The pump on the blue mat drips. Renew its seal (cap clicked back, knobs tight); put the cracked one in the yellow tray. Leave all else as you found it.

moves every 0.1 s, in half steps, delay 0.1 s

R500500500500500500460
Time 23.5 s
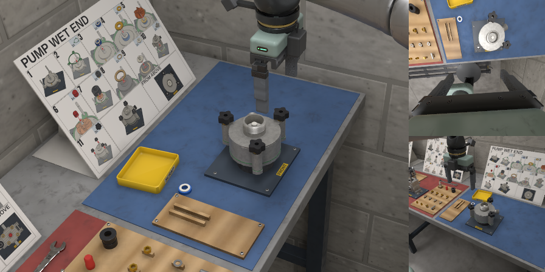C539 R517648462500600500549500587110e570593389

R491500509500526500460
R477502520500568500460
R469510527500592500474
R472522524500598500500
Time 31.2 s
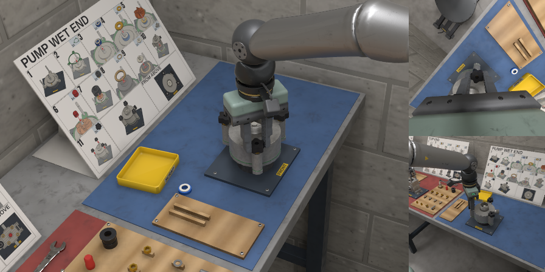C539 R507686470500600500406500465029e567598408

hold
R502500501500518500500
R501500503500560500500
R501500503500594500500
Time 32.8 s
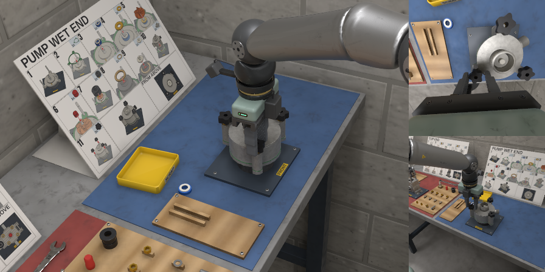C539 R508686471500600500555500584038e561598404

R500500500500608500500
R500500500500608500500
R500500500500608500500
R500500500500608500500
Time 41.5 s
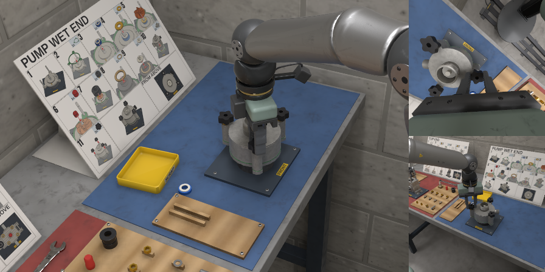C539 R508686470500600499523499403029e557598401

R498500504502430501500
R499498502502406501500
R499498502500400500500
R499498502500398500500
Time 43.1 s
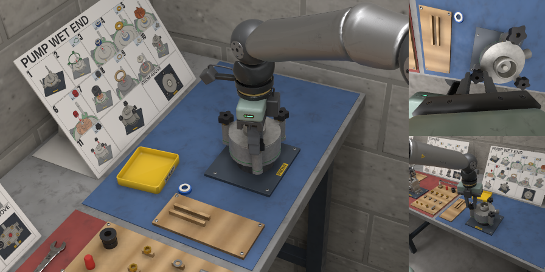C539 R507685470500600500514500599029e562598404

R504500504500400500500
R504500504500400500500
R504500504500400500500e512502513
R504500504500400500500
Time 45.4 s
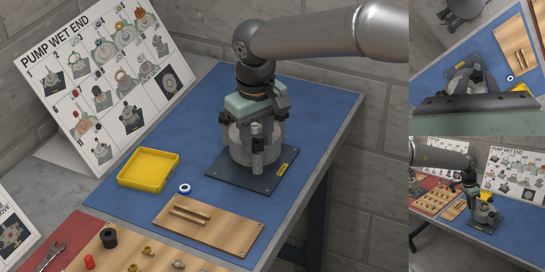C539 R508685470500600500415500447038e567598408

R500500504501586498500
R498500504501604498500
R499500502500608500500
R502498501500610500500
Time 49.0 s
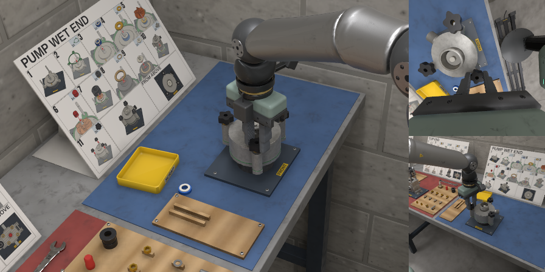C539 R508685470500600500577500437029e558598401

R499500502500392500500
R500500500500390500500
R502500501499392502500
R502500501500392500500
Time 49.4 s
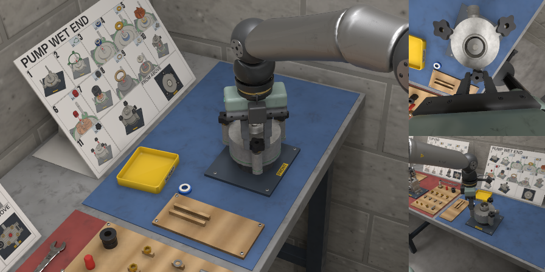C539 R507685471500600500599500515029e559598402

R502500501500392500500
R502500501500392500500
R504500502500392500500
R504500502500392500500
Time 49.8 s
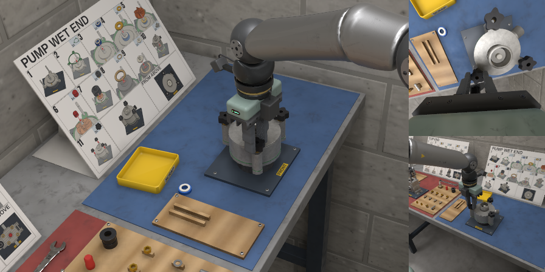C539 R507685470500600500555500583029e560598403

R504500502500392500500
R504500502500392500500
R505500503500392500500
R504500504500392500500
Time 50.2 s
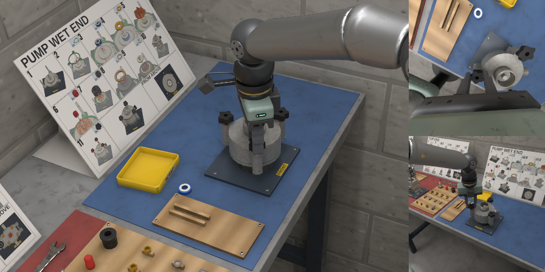C539 R507685470500600500475500597029e562598404

R504500504498392499500
R504500504498392499500
R504500506500392500500
R504500506500392500500e513502513
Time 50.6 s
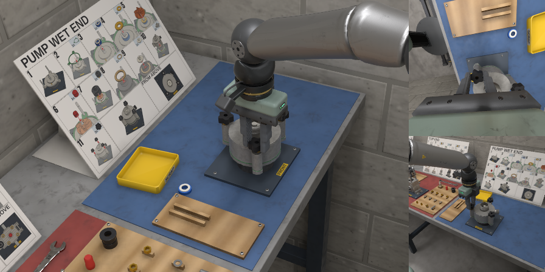C539 R507685470500600500412500547029e563598405

R504500506500392500500
R502500505500392500500
R502500505500396500500
R501500507500434500500
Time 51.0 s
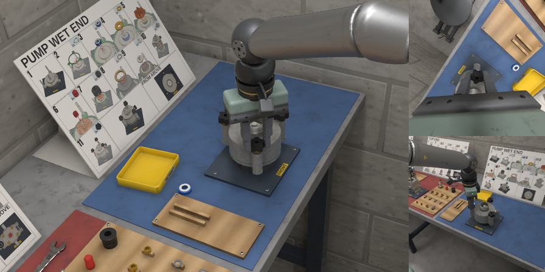C539 R508685470500600499406500466029e566598407

R501500507500476500500
hold
hold
R500500500500500500500
hold
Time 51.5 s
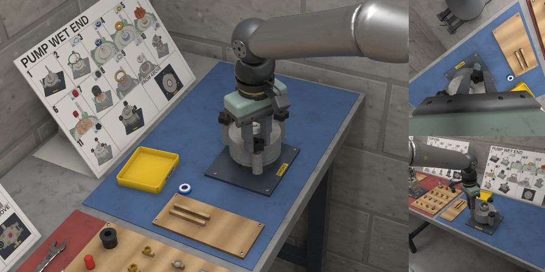C539 R508685470500600499415500447029e567599408

hold
hold
R499500502500500500510
R499500502500500500509
R500500500500502500500
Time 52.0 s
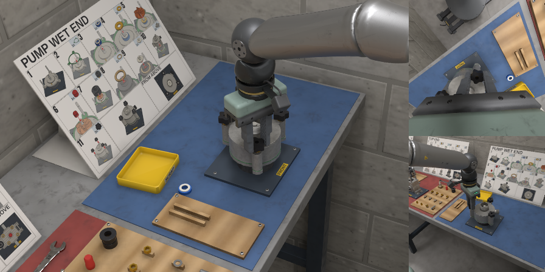C539 R508685470500600499415500447037e567598408

R502500501500536500500
R500500504502580501500
R498500504502604501500
R500500500500608500500
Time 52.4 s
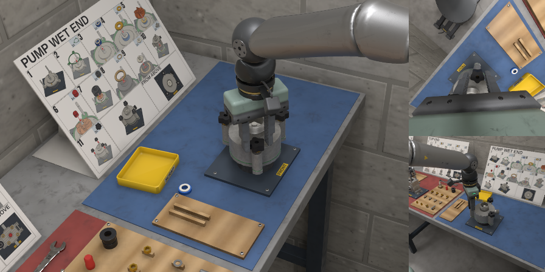C539 R508685471500600500403500474038e566598407

R500500500498608499500
R500500500498608499500
R500500500501610498500
R500500500501608498500
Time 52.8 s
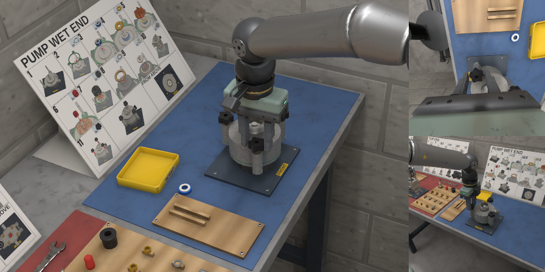C539 R508685471500600499416500555038e564598406

R500500500500608500500
R500500500500608500500
R500500500500608500500
R500500500500608500500
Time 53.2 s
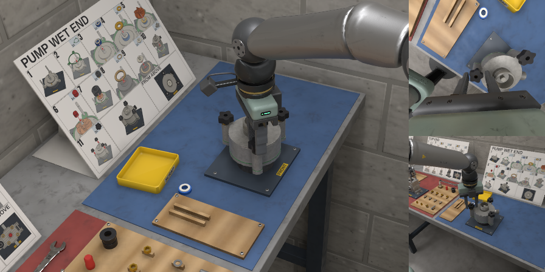C539 R508685471500600500485500599038e562598404

R500500500500608500500
R500500500500608500500
R500500500500610500500
R500500500500610500500
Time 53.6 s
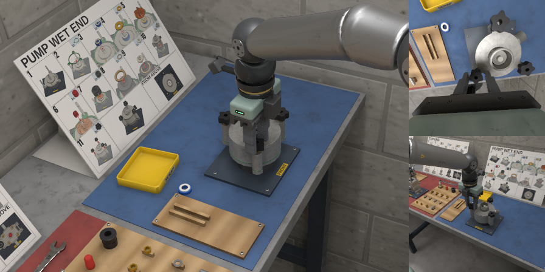C539 R508685471500600500563500578038e561598403

R500500500500608500500
R500500500500608500500
R500500500500608500500
R500500500500608500500
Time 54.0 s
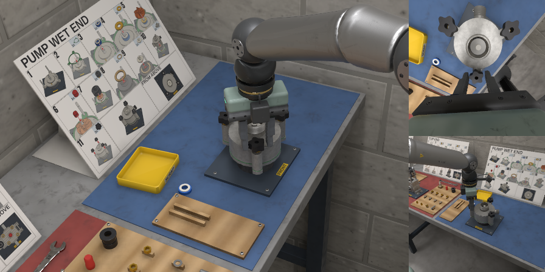C539 R508685471500600500600500505038e559598402

R500500500500608500500
R500500500500608500500
R500500500500610500500
R500500500500608500500
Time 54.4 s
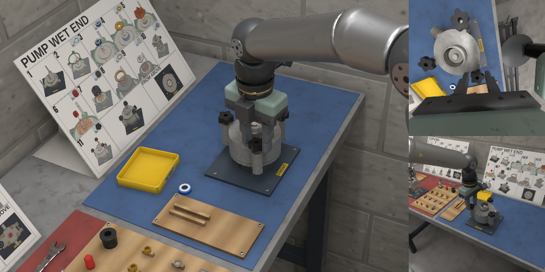C539 R508685471500600500571500429038e557598400

R500500500500574500500
R500500500500530500500
hold
R500500500500500500463
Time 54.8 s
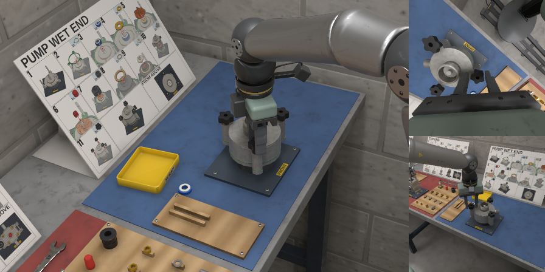C539 R508685471500600500523500403038e556598400

hold
hold
hold
R499500502502498501500
R499500502502468501500
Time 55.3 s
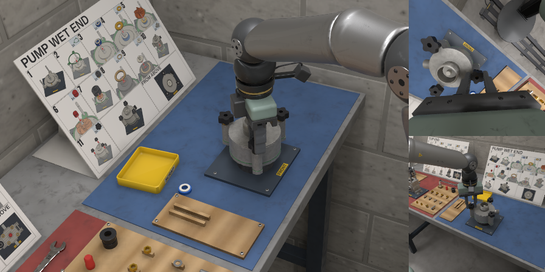C539 R508685470500600499523499403029e556598400

R498500504500428500500e512500508
R499500502500406500500
R501500503501398503500
R499500502499398502500
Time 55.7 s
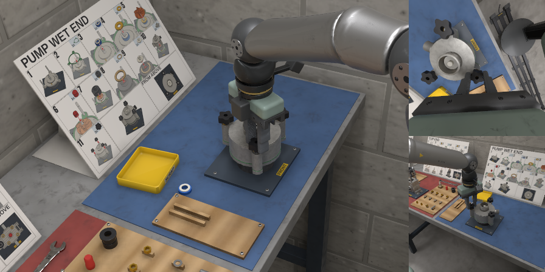C539 R508685470501600500563499423029e558598401

R501500503500400500500
R501500503500398500500
R502500501500398500500
R502500501500400500500
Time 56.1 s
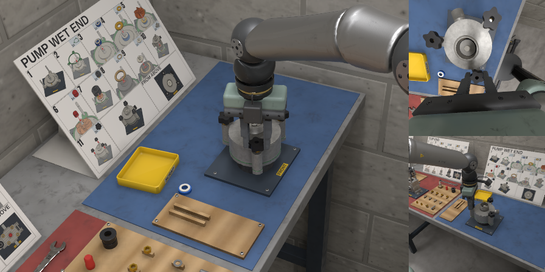C539 R507685470500600500600500490029e559598402

R502500501500400500500
R502500501500400500500
R502500501500400500500
R504500502500398500500
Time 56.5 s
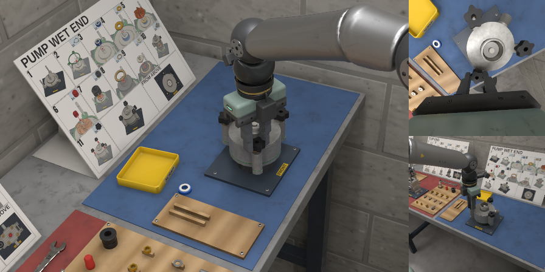C539 R507685470500600500578500562029e560598403

R504500502500398500500
R504500502500400500500
R504500502500400500500
R503500504500400500500
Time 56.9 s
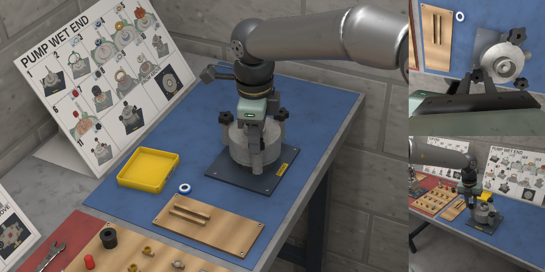C539 R507685470500600500512500599029e562598404

R503500504498400499500
R504500504500400500500
R504500504500400500500
R504500504500400500500
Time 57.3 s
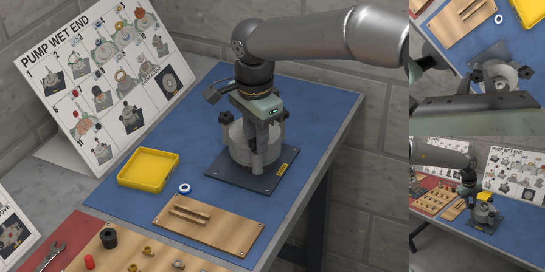C539 R507685470500600500439500579029e563598405

R502500505500398500500
R502500505500398500500
R502500505500400500500
R502498505500430500500
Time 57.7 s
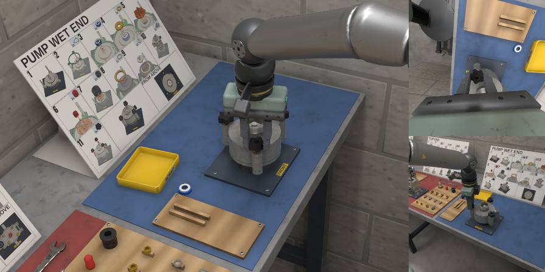C539 R507685470500600500401500513029e564598406

R502494505
R502494505502496501500
hold
hold
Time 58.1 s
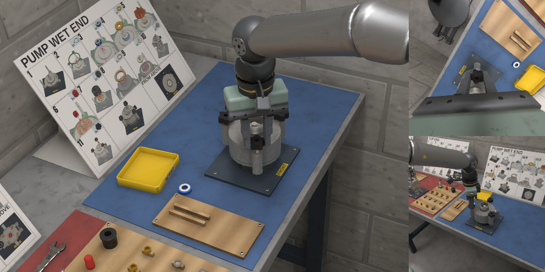C539 R508684470500600499402500482029e565598406

hold
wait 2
R498494499
R499488497500508500500
R502482487500544500500
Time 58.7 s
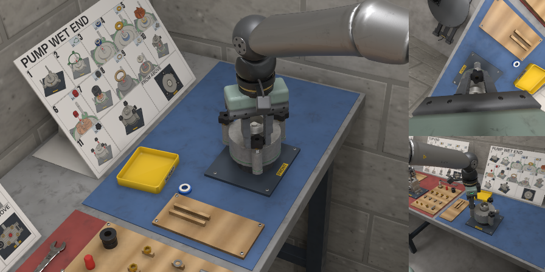C539 R508683471500600500402500482029e565598406

R504480475500584500500
R502488465499604497500
R501500462499608497500
R502512461500608500500
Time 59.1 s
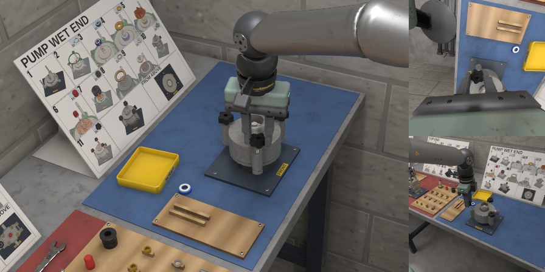C539 R508680466500600500407500536029e566596401

R504516462500606500500
R503522468500606500500
R503528472500608500500
R503532477500608500500
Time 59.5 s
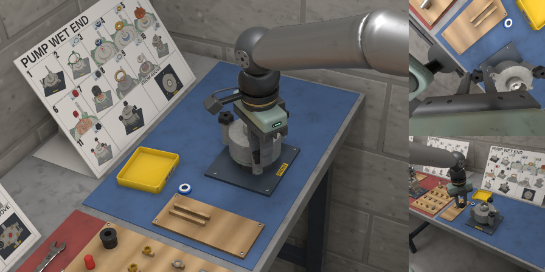C539 R509684458500600500463500593029e566595395

R500534482500608500500
R501538485498608499500
R502540487498608499500
R499540493500608500500
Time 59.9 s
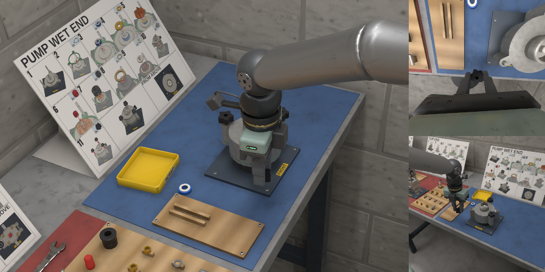C539 R509691453500600500544500590029e566595394

R500540496500606500500e494502512
R501540498500606500500e493504514
R501540498500600500500e489504512
R499542497500562500500
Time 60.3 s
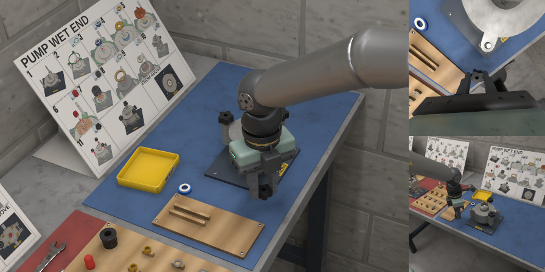C539 R509700452500600499596500529029e563596397

R500542500500522500500
R500526500
R500512500
hold
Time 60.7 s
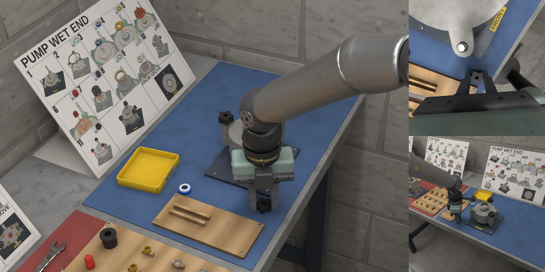C539 R509709452500600499600500501029e561597400

R500500500
hold
hold
R500500500500500500513
hold
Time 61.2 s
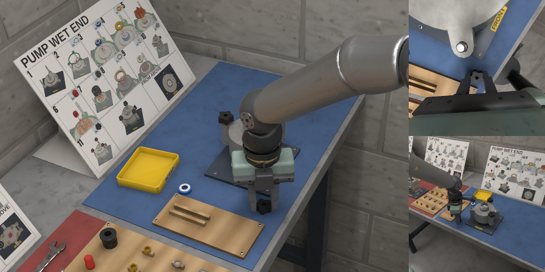C539 R509709452500600499600500501034e560597400

hold
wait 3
R500480500
R500458500500508500503
R502434505502542501500
